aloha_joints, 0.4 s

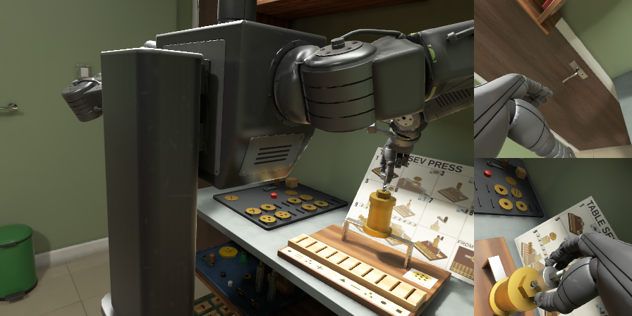R joints 113 38 -126 115 66 -38 55, 503 -81 1083, -2 -2 -100, 82 58 -3, 33, tips 13 16 105, 20 61 105, 5 62 105, -8 33 52, -18 33 47. L joints 116 130 -84 117 77 -64 10, 294 608 1241, 31 14 -94, -85 -40 -34, 81, tips 13 10 103, 18 -89 104, 3 -90 105, -11 -90 102, -24 -88 86. Torso joints 843. Base. Camera -290 -459 1304, 60 76 -24, 79 -61 6
[2.021, 2.263, -1.472, 2.042, 1.338, -1.118, 0.176, 1.00, 0.013, 0.010, 0.103, 0.018, -0.089, 0.104, 0.003, -0.090, 0.105, -0.011, -0.090, 0.102, -0.024, -0.088, 0.086, 1.979, 0.659, -2.201, 2.007, 1.158, -0.660, 0.967, 0.41, 0.013, 0.016, 0.105, 0.020, 0.061, 0.105, 0.005, 0.062, 0.105, -0.008, 0.033, 0.052, -0.018, 0.033, 0.047, 0.843, 0.000, 0.000, 0.000]

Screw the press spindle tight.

[2.021, 2.262, -1.471, 2.043, 1.337, -1.119, 0.178, 1.00, 0.013, 0.010, 0.103, 0.018, -0.089, 0.104, 0.003, -0.090, 0.105, -0.011, -0.090, 0.102, -0.024, -0.088, 0.086, 1.741, 0.735, -1.924, 1.747, 1.999, -0.741, -0.582, 0.41, 0.012, 0.016, 0.105, 0.020, 0.062, 0.105, 0.005, 0.062, 0.105, -0.008, 0.034, 0.055, -0.018, 0.034, 0.049, 0.843, 0.000, 0.000, 0.000]
